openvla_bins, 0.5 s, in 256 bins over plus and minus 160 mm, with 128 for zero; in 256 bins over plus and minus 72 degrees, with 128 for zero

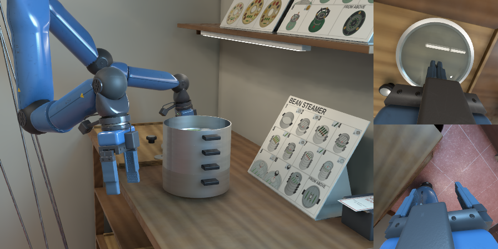R -142 131 1141, 12 99 11, -32 14 -94, 94. L 6 55 2001, 15 95 28, 32 22 -92, 5. Base. Camera 559, 1 -97 -23

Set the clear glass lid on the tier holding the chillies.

128 128 128 128 128 128 255 129 101 116 128 128 128 0 128 128 128
